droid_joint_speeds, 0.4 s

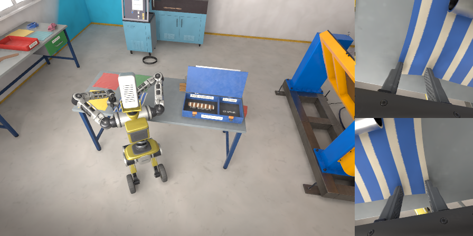R joints 123 20 -110 131 -69 65 131, 261 -44 13, -1 0 -100, -50 -86 0, 42. L joints 124 36 -121 120 -70 69 43, 363 129 14, 0 0 -100, -50 -87 0, 41. Torso joints 232. Base. Camera -1125 105 1386, 63 -27 -73, -37 -93 2

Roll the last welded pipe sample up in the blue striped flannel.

[-0.01, 0.00, -0.01, 0.00, -0.01, -0.01, 0.01, 0.64, -0.01, 0.00, -0.01, 0.01, -0.02, -0.01, 0.01, 0.63, 0.000, 0.000, 0.000, 0.000]
